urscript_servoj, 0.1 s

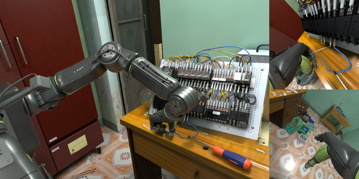R joints 116 11 -90 84 -101 87 -106, 521 31 166, 0 0 -100, 100 0 0, 96, tips 15 -12 123, 21 106 124, 4 106 125, -13 107 122, -28 104 102. L joints -56 138 24 68 123 -104 163, 421 477 -4, -4 -3 -100, 95 -31 -3, 0, tips 17 -38 106, 19 -54 108, 7 -44 74, -10 -40 66, -21 -39 59. Torso joints 169. Camera 767 28 425, -68 63 -38, 71 69 -12
servoj([2.0225, 0.1902, -1.5654, 1.4697, -1.7572, 1.5215, -1.8568]) # right
rq_move(0) # right
set_thumb([0.015, -0.012, 0.123]) # right
set_index([0.021, 0.106, 0.124]) # right
set_middle([0.004, 0.106, 0.125]) # right
set_ring([-0.013, 0.107, 0.122]) # right
set_little([-0.028, 0.104, 0.102]) # right
servoj([-0.9842, 2.4024, 0.4256, 1.1809, 2.1407, -1.8179, 2.8530]) # left
rq_move(255) # left
set_thumb([0.017, -0.038, 0.106]) # left
set_index([0.019, -0.054, 0.108]) # left
set_middle([0.007, -0.044, 0.074]) # left
set_ring([-0.010, -0.040, 0.066]) # left
set_little([-0.021, -0.039, 0.059]) # left
set_torso([0.169])

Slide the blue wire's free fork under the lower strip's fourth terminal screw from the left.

servoj([2.0222, 0.1896, -1.5655, 1.4683, -1.7571, 1.5215, -1.8575]) # right
servoj([-0.9868, 2.4032, 0.4261, 1.1791, 2.1416, -1.8161, 2.8514]) # left
set_thumb([0.018, -0.039, 0.105]) # left
set_index([0.020, -0.052, 0.106]) # left
set_middle([0.007, -0.044, 0.072]) # left
set_ring([-0.010, -0.040, 0.064]) # left
set_little([-0.021, -0.039, 0.057]) # left
